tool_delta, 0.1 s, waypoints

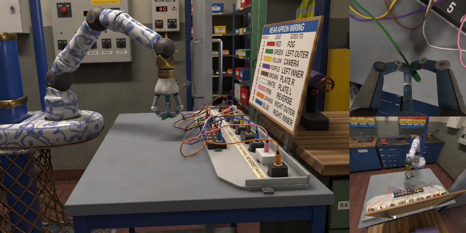R -33 276 1192, 1 100 1, -2 1 -100, 3, tips 0 -3 132, 12 8 132, -11 6 131. Base. Camera 1203, -1 22 97, 100 3 0

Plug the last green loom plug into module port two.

R514488441510508503497t500502499i497498498m501500499 B500500500
